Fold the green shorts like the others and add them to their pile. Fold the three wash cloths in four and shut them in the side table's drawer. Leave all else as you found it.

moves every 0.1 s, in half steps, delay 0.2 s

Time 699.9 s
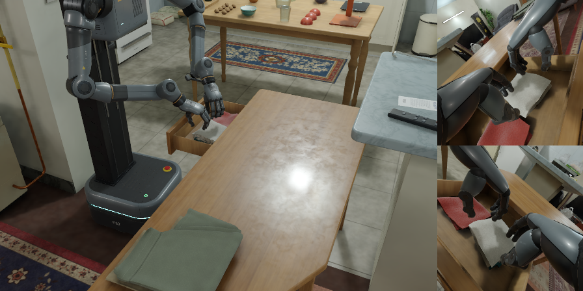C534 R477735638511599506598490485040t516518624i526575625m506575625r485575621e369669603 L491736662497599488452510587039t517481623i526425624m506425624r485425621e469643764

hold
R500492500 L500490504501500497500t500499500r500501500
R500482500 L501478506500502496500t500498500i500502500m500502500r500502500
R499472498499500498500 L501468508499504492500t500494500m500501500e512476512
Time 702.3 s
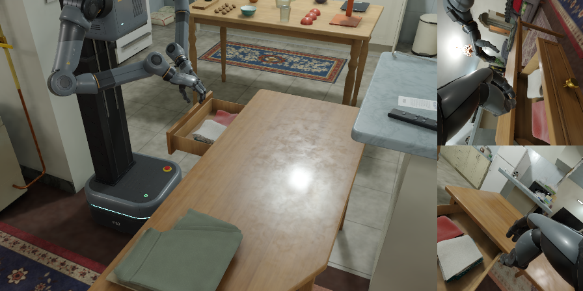C534 R476694621526597500596474487040t516518624i526575625m506575625r485575621e359658586 L473715687565573478501528596004t517460622i525441624m506438624r486438621e451631790

R498468466 L481518521501512473500
R499468463498500496500 L481524521501512473500
R500470461496500495500 L482530519501512471500
R499472459496500495500 L483534516499512472500
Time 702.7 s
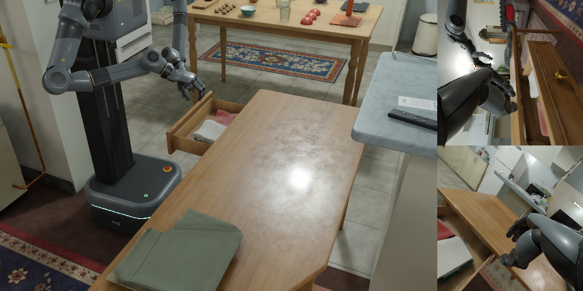C534 R476686613529596499595471488040t516518624i526575625m506575625r485575621e357653581 L469717692577558472516526595012t517467624i525439625m506439624r486438621e450632790

R499472459498500496500 L485536515500510474500
R498476461498500496500 L487536515500510476500
R500478465498500496500 L490532511501510478500
R501482471 L494526507501508482500
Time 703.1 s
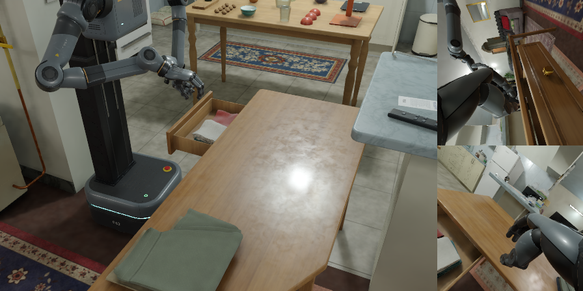C534 R475680604532595497594468488040t516518624i526575625m506575625r485575621e354647577 L465724695584541465529521593012t517468624i525439625m506439624r486438621e448637788

R499488478499500498500 L496522506501506488500
R500494489 L498514505501502493500
hold
hold
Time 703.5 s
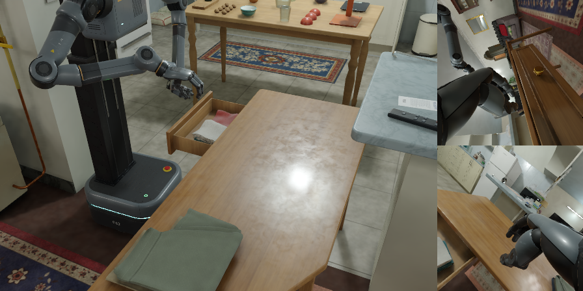C534 R475677597534594497593466489040t516518624i526575625m506575625r485575621e351642574 L464729696586531460537516592012t517468624i525439625m506439624r486438621e447642785

hold
R503502501
R501510502e498500496 L500510500e502508499
R501524502e497516497 L500524500e502524499
R501538502e496532500 L501538502e500538500
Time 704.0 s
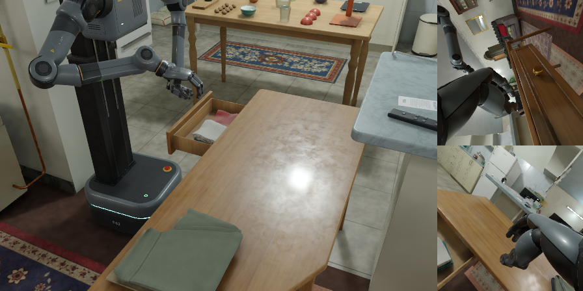C534 R475676597534594496593466489040t516518624i526575625m506575625r485575621e351642573 L464729696587531461536516592012t517468624i525439625m506439624r486438621e447643784

R501550502e495542502 L501550502e498548496
R501552502e495544504 L501554502e499550494
R501546502e496540502 L501548502e499544498
R501542502e497538499 L500542500e500542500
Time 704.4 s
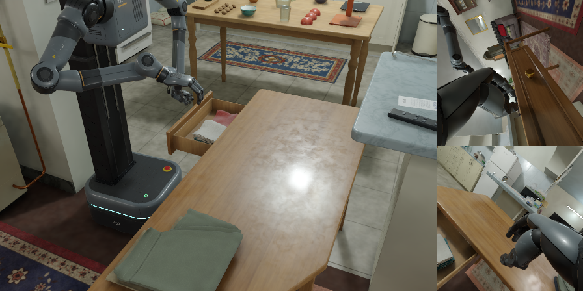C534 R475684597534594497593466489040t516518624i526575625m506575625r485575621e351648573 L464736696587531461536516592012t517468624i525439625m506439624r486438621e447650784

R501542502e497538499 L500542500e500542500
R501540502e497538499 L501540502e500540500
R501540502e497538499 L501540502e498540501
R501536502e497536497 L501538502e499538503
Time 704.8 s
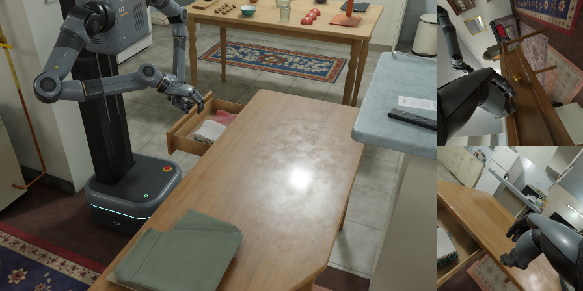C534 R475695597534594496593466489040t516518624i526575625m506575625r485575621e351660574 L464747696587531461536516592012t517468624i525439625m506439624r486438621e447662783

R501526502e498530495 L500528500e501530506
Re498512495
hold
hold
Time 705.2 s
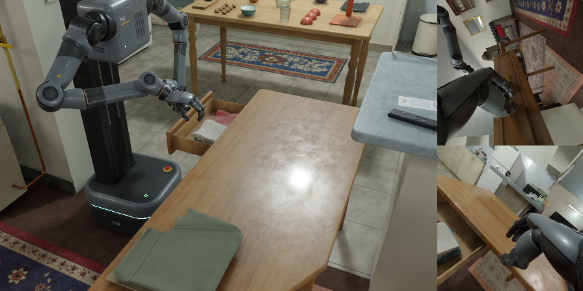C534 R475701597534594497593466489040t516518624i526575625m506575625r485575621e351666573 L464754696587531460536516592012t517468624i525439625m506439624r486438621e447668784

hold
hold
L508504499
L514504498498502501500
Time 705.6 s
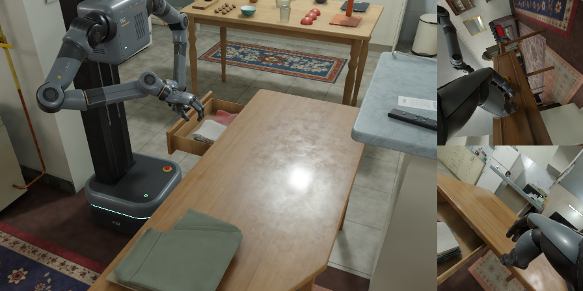C534 R475701597534594496593466489040t516518624i526575625m506575625r485575621e351666573 L464754696587531461536516592012t517468624i525439625m506439624r486438621e447668784

L515502495
L515502495
L515502495
L514502496
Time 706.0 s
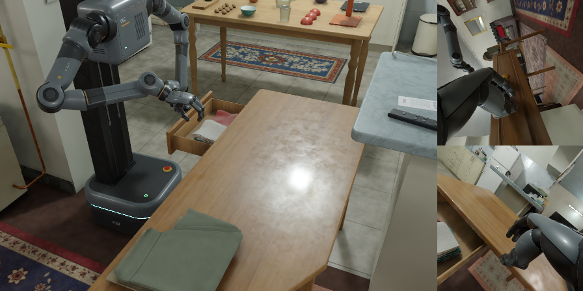C534 R475701597534594496593466489040t516518624i526575625m506575625r485575621e351666573 L467754695586531460537517591012t517468624i525439625m506439624r486438621e448668783

L511502495
L515502495
L517502495
L517502495
